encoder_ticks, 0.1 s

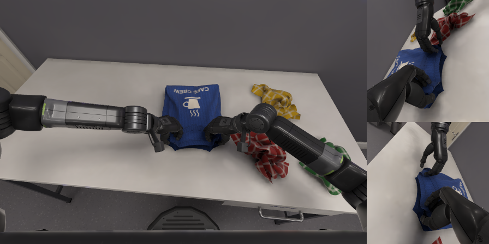R joints 29 44 -48 110 60 -60 -17, 391 -128 887, 0 -1 -100, 46 89 0, 28, tips 15 26 125, 21 68 126, 4 69 125, -12 69 122, -28 70 109. L joints 78 37 -111 110 45 -35 40, 395 44 891, 0 0 -100, -57 82 0, 28, tips 15 -26 124, 21 -68 125, 4 -68 125, -12 -69 121, -28 -71 109. Torso joints 392. Base. Head 0 54. Camera 64 -1 1474, 58 0 -81, 0 -100 0
2382,2549,1503,3302,2736,1361,1855,28,15,26,125,21,68,126,4,69,125,-12,69,122,-28,70,109,2937,2471,780,3300,2561,1651,2503,28,15,-26,124,21,-68,125,4,-68,125,-12,-69,121,-28,-71,109,392,0,0,2048,2047,2667

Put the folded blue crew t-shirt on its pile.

2385,2555,1507,3312,2741,1354,1861,28,15,25,125,21,68,126,4,69,125,-12,69,122,-28,71,109,2945,2474,781,3307,2569,1648,2501,28,15,-25,124,21,-68,125,4,-68,125,-12,-68,121,-28,-71,109,392,0,0,2048,2047,2667
